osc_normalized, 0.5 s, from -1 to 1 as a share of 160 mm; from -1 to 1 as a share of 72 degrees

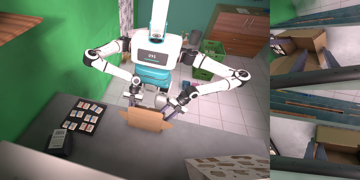R 421 -54 31, 45 3 -89, -7 100 -1, 9. L 411 161 76, 35 -47 -81, 2 87 -49, 56. Base. Camera 906 124 878, -63 -20 -75, -32 95 2

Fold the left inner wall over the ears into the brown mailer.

[0.000, 0.000, 0.000, 0.000, 0.000, 0.000, 0.90, 0.001, 0.000, -0.115, 0.282, -0.107, 0.086, 0.24, 0.000, 0.000, 0.000]
